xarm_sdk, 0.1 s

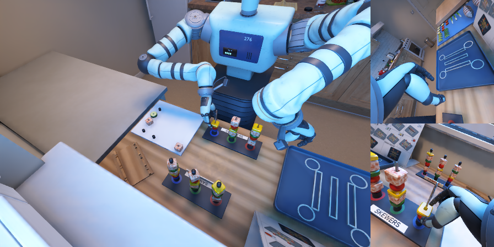R 425 29 80, -1 41 -91, 100 2 0, 21, tips 13 15 104, 13 60 106, 6 36 57. L 496 295 200, -4 -2 -100, 55 -84 0, 27, tips 13 -12 105, 13 -67 105, 5 -37 62. Base. Camera 857 199 634, -52 -38 -77, -51 86 -8
right.set_servo_cartesian([424.6, 28.6, 80.2, -179.9, -24.5, 91.0])
right.set_gripper_position(218)
right.move_thumb(12.9, 15.1, 104.4)
right.move_index(12.8, 60.2, 105.8)
right.move_middle(5.6, 36.4, 56.8)
left.set_servo_cartesian([496.3, 295.5, 199.9, -180.0, 2.5, 33.0])
left.set_gripper_position(287)
left.move_thumb(13.2, -11.9, 104.7)
left.move_index(12.6, -66.7, 105.4)
left.move_middle(5.2, -36.8, 62.1)
base.move(0.0, 0.0, 0.0)

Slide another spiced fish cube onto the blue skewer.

right.set_servo_cartesian([426.9, 7.0, 82.7, -179.9, -24.4, 90.5])
right.set_gripper_position(331)
right.move_thumb(12.9, 9.1, 104.4)
right.move_index(12.8, 69.3, 105.9)
right.move_middle(5.6, 36.4, 60.8)
left.set_servo_cartesian([496.3, 295.4, 200.0, -180.0, 2.5, 33.0])
left.set_gripper_position(290)
left.move_thumb(13.3, -11.5, 104.7)
left.move_middle(5.2, -36.9, 61.9)
base.move(0.1, 0.0, 0.0)
